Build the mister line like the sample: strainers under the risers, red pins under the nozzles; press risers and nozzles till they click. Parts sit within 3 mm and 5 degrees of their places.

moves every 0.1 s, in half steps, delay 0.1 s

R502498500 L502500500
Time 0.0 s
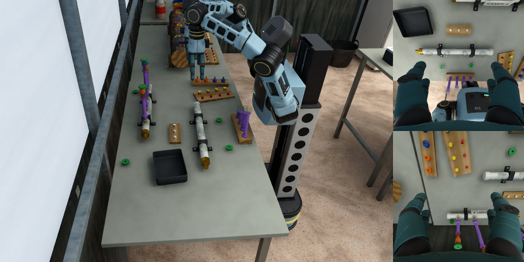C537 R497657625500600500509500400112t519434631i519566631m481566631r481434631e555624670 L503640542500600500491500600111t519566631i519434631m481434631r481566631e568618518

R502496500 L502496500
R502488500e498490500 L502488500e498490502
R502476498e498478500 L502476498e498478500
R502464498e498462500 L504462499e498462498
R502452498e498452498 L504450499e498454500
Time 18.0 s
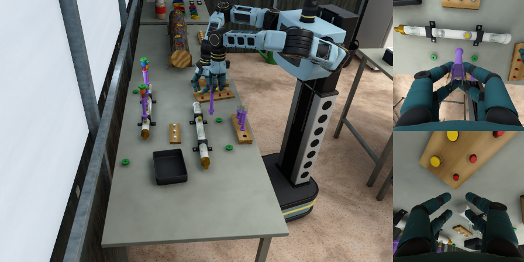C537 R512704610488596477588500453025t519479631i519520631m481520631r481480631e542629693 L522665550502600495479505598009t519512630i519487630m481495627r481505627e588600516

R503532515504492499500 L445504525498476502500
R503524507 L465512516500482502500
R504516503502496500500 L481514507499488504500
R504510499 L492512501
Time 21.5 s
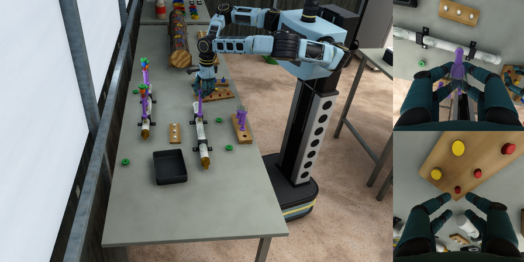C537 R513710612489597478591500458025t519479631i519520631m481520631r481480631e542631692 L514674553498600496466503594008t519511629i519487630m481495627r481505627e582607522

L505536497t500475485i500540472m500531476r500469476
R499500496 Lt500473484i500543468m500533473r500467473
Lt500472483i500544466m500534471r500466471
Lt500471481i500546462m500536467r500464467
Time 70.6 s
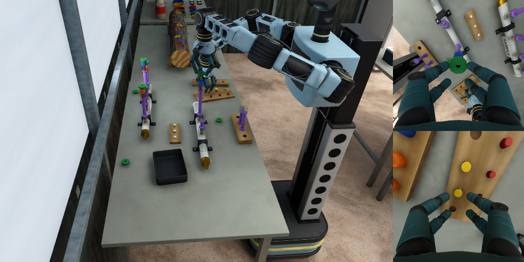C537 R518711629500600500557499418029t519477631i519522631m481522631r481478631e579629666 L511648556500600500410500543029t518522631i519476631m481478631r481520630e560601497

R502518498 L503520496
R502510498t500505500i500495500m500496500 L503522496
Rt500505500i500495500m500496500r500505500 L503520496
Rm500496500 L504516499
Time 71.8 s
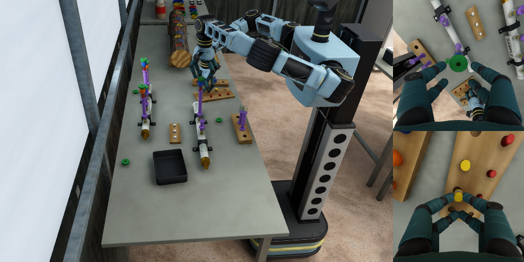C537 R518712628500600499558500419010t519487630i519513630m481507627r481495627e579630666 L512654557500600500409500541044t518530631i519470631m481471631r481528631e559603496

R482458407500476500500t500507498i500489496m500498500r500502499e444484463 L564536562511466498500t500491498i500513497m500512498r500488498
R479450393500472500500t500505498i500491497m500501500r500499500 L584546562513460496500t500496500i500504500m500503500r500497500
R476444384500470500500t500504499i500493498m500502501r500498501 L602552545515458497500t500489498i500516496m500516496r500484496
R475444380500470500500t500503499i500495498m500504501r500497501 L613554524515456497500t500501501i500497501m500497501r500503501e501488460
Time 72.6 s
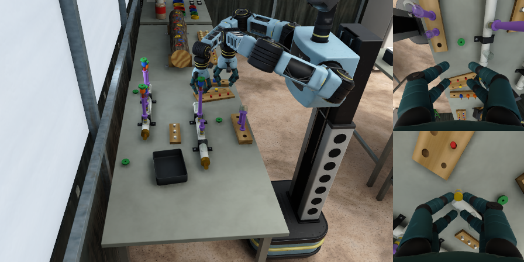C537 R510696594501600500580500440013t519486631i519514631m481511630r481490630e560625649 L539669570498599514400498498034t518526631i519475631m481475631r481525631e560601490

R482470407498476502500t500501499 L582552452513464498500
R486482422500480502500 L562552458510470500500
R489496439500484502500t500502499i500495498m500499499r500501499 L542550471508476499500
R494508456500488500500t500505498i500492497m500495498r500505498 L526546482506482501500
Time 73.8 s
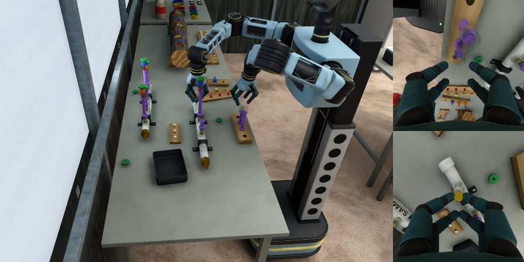C537 R505693572501600500591499458011t519486631i519514631m481508628r481493628e550624633 L557686561492597523406500466036t518526631i519474631m481474631r481526631e562598480

Rt500502499i500496499m500504501r500496501
Ri500497499m500504501r500496501
Rm500502501
Rt500504499i500493498m500498500r500502500
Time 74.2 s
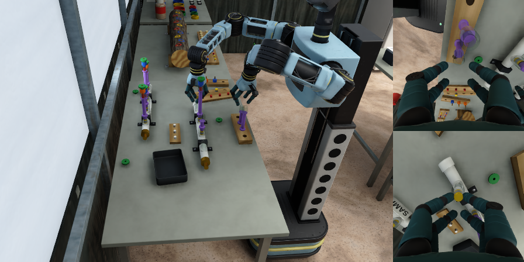C537 R505693572500600500591500458012t519486631i519514631m481512629r481490629e550624633 L557686561492597523406500466036t518526631i519474631m481474631r481526631e562598480

Rt500506498i500489496m500494498r500506498
Rt500507497i500488495m500493497r500507497
Rt500506498i500490496m500496498r500504498
Rt500505499i500493497m500501500r500499500
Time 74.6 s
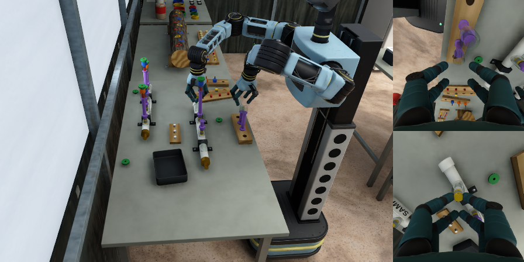C537 R505693572500600500591500458011t519486630i519513631m481508628r481494628e550624633 L557686561492597523406500466036t518526631i519474631m481474631r481526631e562598480

Rt500504499i500494498m500502501r500498501 L502498500
Rt500504499m500502501r500498501
Rt500503499i500495498m500503501r500497501
Rt500502499i500496499m500503501r500497501
Ri500497499m500503501r500497501
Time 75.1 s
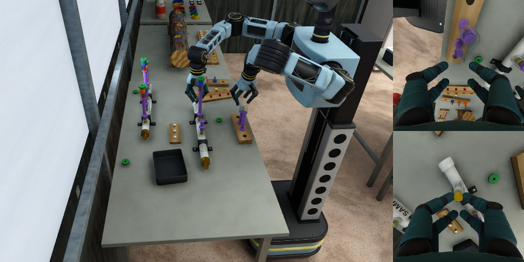C537 R505693572500600500591500458012t519486631i519514631m481510629r481491629e550624633 L556686561492597523406500466036t518526631i519474631m481474631r481526631e562598480

hold
Rt500504499i500494498m500499500r500501500
R502502500t500505499i500491497m500496499r500504499 L500510498
R502508500t500506498i500490496m500495498r500505498 L498526500
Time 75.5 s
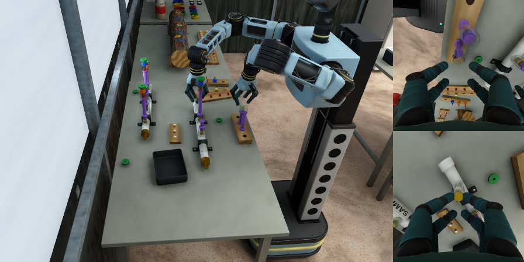C537 R505693572500600500591500458012t519486631i519514631m481512630r481490629e550624633 L556686561492597523406500466036t518526631i519474631m481474631r481526631e562598480

R502516500t500505498i500492497m500497499r500502499 L498546500
R502520500t500504499i500494498m500501500r500499500 L500564500
R502520500t500503499i500495498m500503501r500497501 L502568498
R502516498t500502500i500496499m500504502r500496502 L502560498
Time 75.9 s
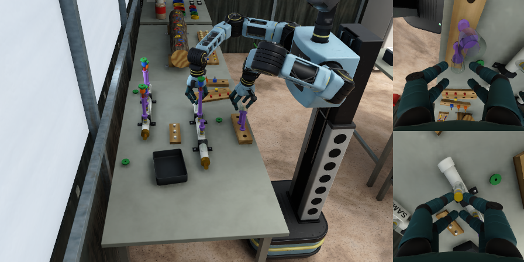C537 R505696572500600500591500458012t519486631i519514631m481509629r481492628e550626633 L556695561492597523406500466036t518526631i519474631m481474631r481526631e560602483

R502510498t500501500i500498500m500501501r500499501e499498496 L504546499t500487500i500512500m500512500r500488500
Rt500501500i500499500m500498499r500502499 L504530499
R502502498t500498500i500502500m500500499r500500499 L502516498t500488500i500512500m500513500r500488500
Rt500496499i500504499m500503499r500497499 Li500505500m500506500r500495500
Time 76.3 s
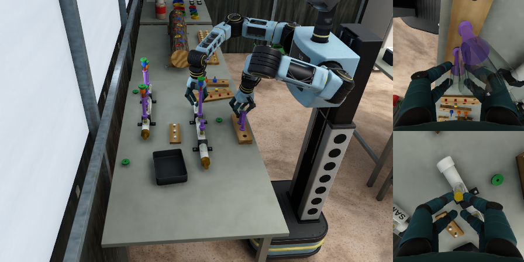C537 R505697572500600500591500458013t519485631i519515632m481510629r481491629e550625632 L556702561492597523406500466016t518515632i519483631m481483631r481517631e559605485

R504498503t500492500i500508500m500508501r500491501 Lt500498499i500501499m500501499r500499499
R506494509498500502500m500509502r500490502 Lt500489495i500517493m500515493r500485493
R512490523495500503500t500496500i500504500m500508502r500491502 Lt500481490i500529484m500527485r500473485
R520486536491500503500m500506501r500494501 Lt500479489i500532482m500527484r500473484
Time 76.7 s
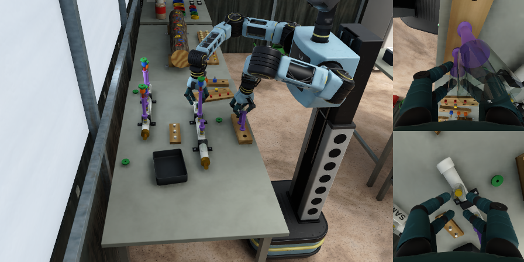C537 R505697573500600499591500458028t519478631i519522631m481517630r481483630e550625633 L556702561492597523406500466010t518512631i519485631m481493628r481507628e558605486

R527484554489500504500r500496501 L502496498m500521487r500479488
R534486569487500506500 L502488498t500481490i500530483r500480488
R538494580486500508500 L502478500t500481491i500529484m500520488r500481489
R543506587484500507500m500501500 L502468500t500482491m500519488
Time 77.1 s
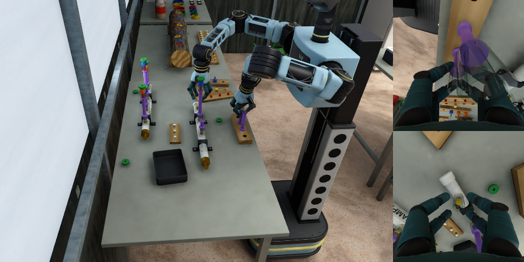C537 R510695582497600493591500458029t519477631i519522631m481522631r481478631e556625644 L556701561492597523406500466009t518511630i519486631m481495628r481505627e559605485

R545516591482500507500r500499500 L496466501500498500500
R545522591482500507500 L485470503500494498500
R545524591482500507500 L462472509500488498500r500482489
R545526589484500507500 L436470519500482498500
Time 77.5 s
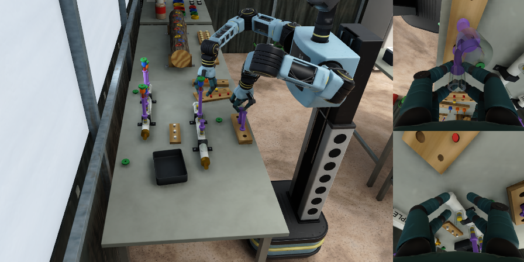C537 R516698598492598482591500458029t519477631i519522631m481523631r481478631e570627660 L554696561492597523407500464009t518511630i519486631m481495628r481505627e559603484

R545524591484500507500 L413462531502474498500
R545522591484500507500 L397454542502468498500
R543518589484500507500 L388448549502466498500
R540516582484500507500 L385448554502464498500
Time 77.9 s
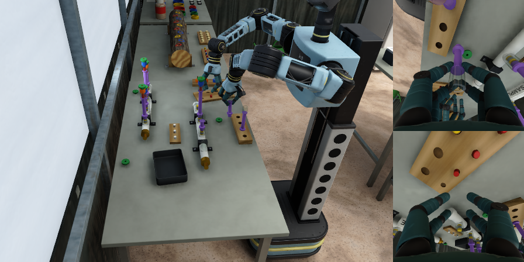C537 R523702613488595473591500458029t519477631i519522631m481523631r481477631e588629671 L539690567490597522413502451009t518511630i519486631m481495628r481505627e559605486

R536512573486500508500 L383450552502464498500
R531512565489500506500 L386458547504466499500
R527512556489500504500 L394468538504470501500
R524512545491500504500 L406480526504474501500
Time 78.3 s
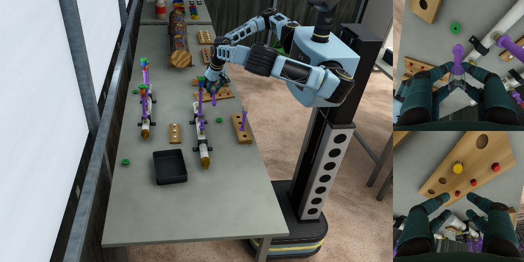C537 R529704626484592465591500458029t519477631i519522631m481523631r481477631e603630675 L519682576488597520425504434009t518511630i519486631m481495628r481505627e558609496

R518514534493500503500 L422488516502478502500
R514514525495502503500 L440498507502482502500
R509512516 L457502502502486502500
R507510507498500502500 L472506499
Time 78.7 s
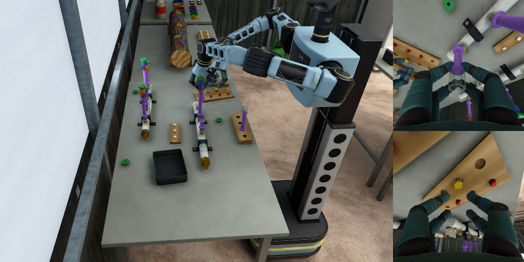C537 R532707632482590461591500457029t519477631i519522631m481523631r481477631e610630675 L506680579486597520433506426009t518511630i519486631m481495628r481505627e558614505

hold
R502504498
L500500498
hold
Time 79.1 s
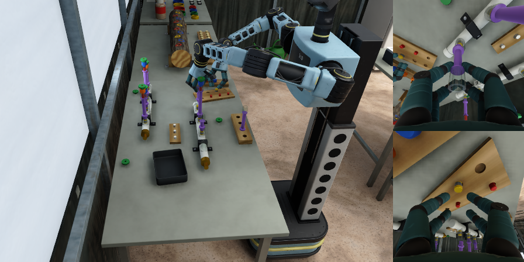C537 R532708632481590460591500458029t519477631i519522631m481523631r481477631e610630675 L503681579485597520435506424009t518511630i519486631m481495628r481505627e558616508

R502498498
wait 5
L503498496t500483492i500530483m500519489
hold
hold
L502500498501498506500
L502506500500498512500
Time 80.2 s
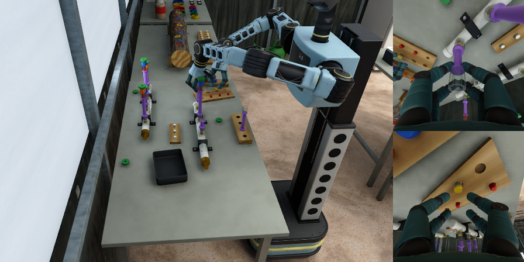C537 R532708632481590460591500458029t519477631i519522631m481523631r481477631e610630675 L503681579485597520435505424009t518511630i519486631m481495628r481505627e558616508

L502514500
L504522501
L502518498
hold
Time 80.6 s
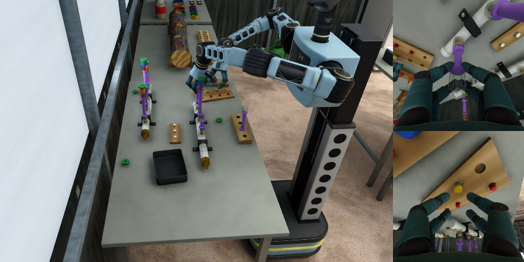C537 R532708632481590460591500458029t519477631i519522631m481523631r481477631e610630675 L503684579480596519436502423009t518511630i519486631m481495628r481505627e558616507

hold
hold
hold
hold
